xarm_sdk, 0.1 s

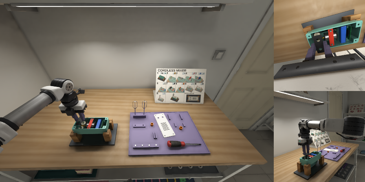R 697 203 160, 0 -1 -100, -22 -97 1, 27. Base. Camera 255 -21 637, 78 -19 -60, -24 -97 0
arm.set_servo_cartesian([696.7, 202.7, 160.3, 179.6, 0.1, -13.0])
arm.set_gripper_position(207)
base.move(0.0, 0.0, 0.0)

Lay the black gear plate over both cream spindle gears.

arm.set_servo_cartesian([697.4, 207.3, 150.9, 179.9, 0.0, -13.0])
arm.set_gripper_position(0)
